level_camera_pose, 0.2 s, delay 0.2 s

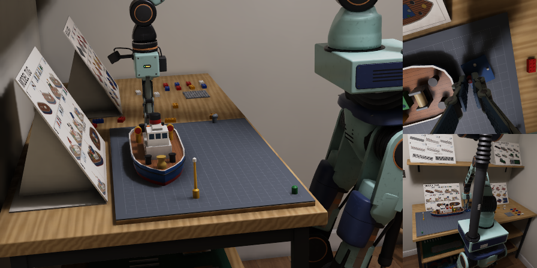R -153 445 1684, -1 100 4, -14 -4 99, 11. Base. Camera 1321, -1 28 96, 100 4 0
R462611671499600504486496599011 B500500500

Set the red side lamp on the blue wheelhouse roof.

R462613671499600504486496599000
